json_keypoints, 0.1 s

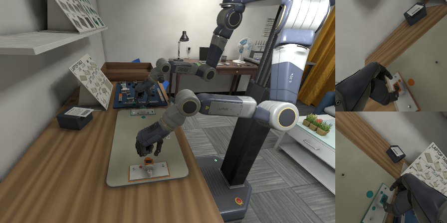R 556 -125 889, 2 -4 -100, 100 5 1, 23, tips 15 21 125, 15 73 125, 7 44 74, -10 40 66, -21 39 59. L 547 275 887, 1 5 -100, -100 4 -1, 22, tips 15 -21 124, 15 -73 126, 6 -44 74, -10 -40 65, -21 -39 59. Base. Camera 571 674 1298, -18 -84 -51, -98 17 5
{"right": {"points": [553.7, -119.7, 1008.6, 534.2, -126.1, 888.5, 576.9, -124.0, 889.0], "thumb": [15.4, 20.5, 124.6], "index": [15.1, 72.7, 125.4], "middle": [6.5, 43.8, 73.9], "ring": [-9.8, 40.3, 66.2], "little": [-21.0, 38.9, 59.2]}, "left": {"points": [545.4, 269.7, 1006.8, 525.9, 276.1, 886.7, 568.4, 274.3, 887.2], "thumb": [14.9, -20.6, 124.3], "index": [15.2, -72.7, 125.5], "middle": [6.5, -43.6, 73.8], "ring": [-9.7, -40.3, 65.3], "little": [-21.2, -39.1, 59.3]}, "base": [0.0, 0.0, 0.000]}

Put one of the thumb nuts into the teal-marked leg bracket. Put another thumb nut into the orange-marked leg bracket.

{"right": {"points": [555.2, -112.3, 1031.6, 538.4, -120.8, 911.6, 574.4, -112.6, 911.7], "thumb": [15.4, 23.7, 124.1], "index": [15.6, 69.6, 124.9], "middle": [6.5, 43.4, 73.3], "ring": [-9.8, 40.4, 66.4], "little": [-20.7, 39.0, 58.8]}, "left": {"points": [531.4, 252.2, 1025.8, 514.7, 261.3, 905.9, 551.3, 252.9, 906.0], "thumb": [15.0, -25.0, 123.8], "index": [15.2, -66.8, 125.0], "middle": [6.4, -43.6, 72.9], "ring": [-10.2, -40.3, 65.6], "little": [-21.2, -39.4, 59.2]}}
